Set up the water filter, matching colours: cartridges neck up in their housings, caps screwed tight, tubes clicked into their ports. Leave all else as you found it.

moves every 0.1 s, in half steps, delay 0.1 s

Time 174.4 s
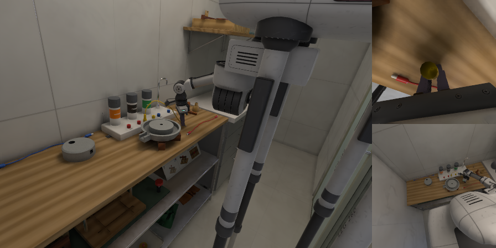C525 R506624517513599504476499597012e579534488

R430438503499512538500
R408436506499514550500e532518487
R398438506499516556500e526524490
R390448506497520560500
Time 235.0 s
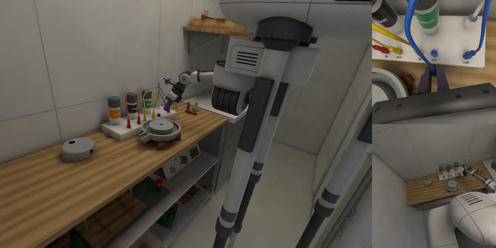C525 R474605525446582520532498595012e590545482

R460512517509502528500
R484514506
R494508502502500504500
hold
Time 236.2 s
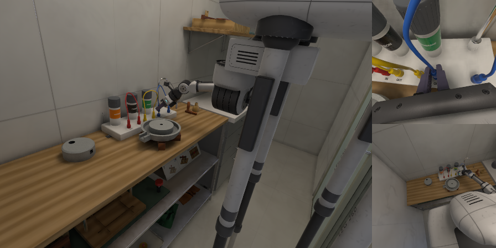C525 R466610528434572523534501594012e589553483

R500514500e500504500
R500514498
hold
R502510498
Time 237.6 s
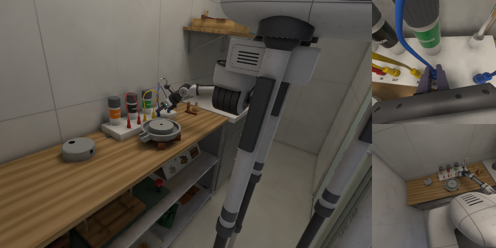C525 R466613528432569524534500594012e589556482

R502530498
R502520498
R502508498
R502500498
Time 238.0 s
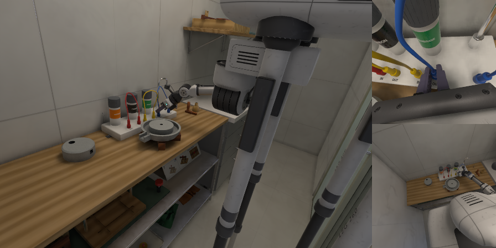C525 R466613528432569524534500594012e589556482

R502498498
hold
hold
R500498500500500500500
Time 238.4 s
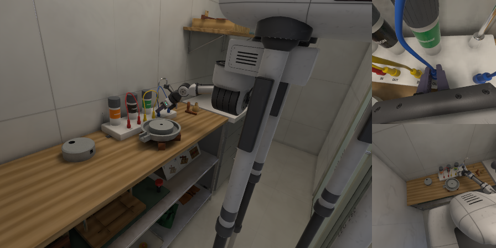C525 R466613528434571523534500594012e589556483

hold
hold
hold
R500500500
hold
hold
hold
R500500500500500500516
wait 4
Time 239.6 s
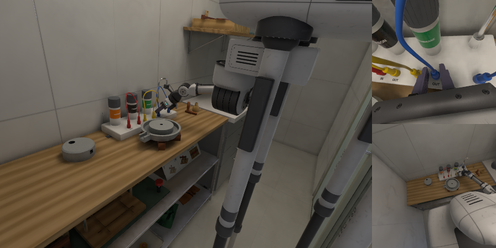C525 R466613528434571523534500594028e589556483

hold
R502498500
R510486496498500498500
R520468492498500498504
R532452487498500494500
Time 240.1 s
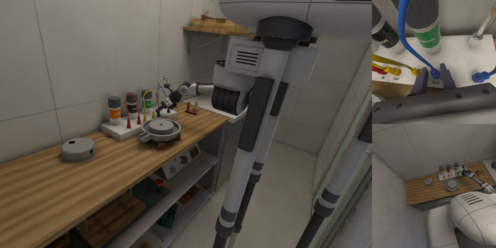C525 R468610527434572523534501594028e590554482

R544444483496500488500
R556436477494500480500
R565434471490500474500e524414482
R571434469487500470500e518406480
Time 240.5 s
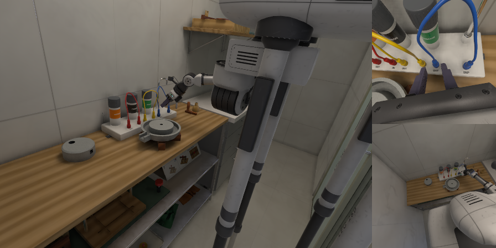C525 R477600524442578521534500594032e595545480

R569436471487498470500e510412480
R560444475489498472500e508432482
R544458479492500478500e504450486
R524478488496500488500
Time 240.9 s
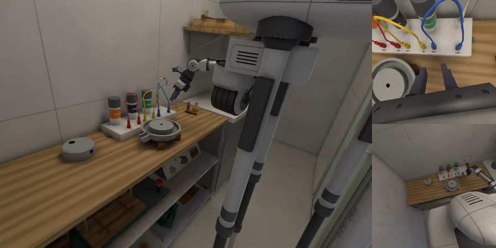C525 R490588518458590514534500594032e598528475

hold
hold
hold
R500500500
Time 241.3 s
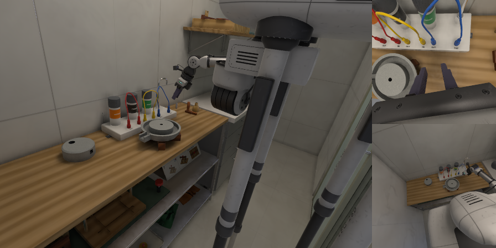C525 R492586517461591514534500594032e598525474

hold
hold
hold
hold
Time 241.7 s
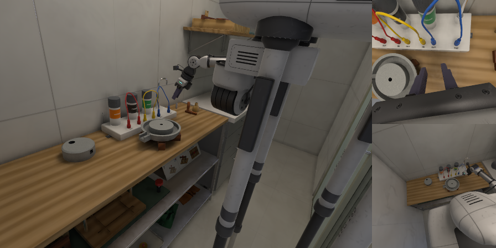C525 R492586517461591513534500594032e598525474

hold
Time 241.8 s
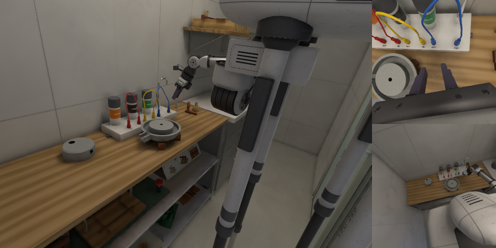C525 R492586517461591513534500594032e598525474

hold
hold
hold
hold
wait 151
done
